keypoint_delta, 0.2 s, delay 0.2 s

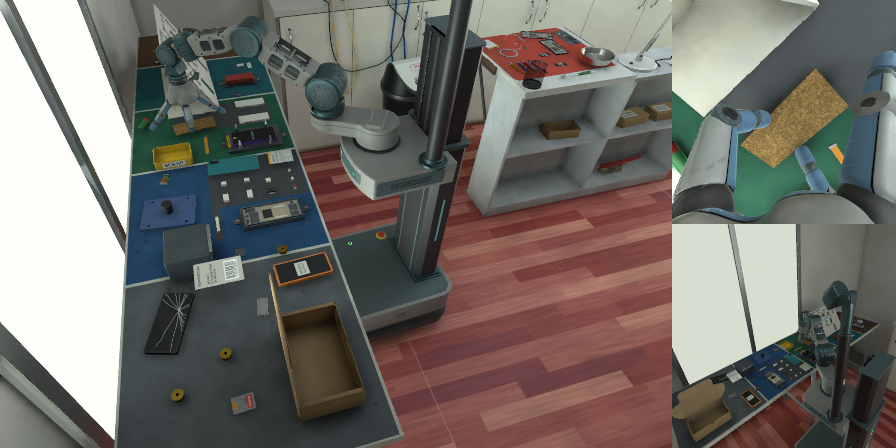R -526 907 1401, 0 100 0, 41 0 -91, 54, tips 0 -36 157, 124 0 138, 0 36 158, -124 0 138. Base. Camera 933, 0 71 70, 100 0 0

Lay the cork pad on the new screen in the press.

R500500500510500478490500522t500507500i500500500m500492500r500500499 B500500500
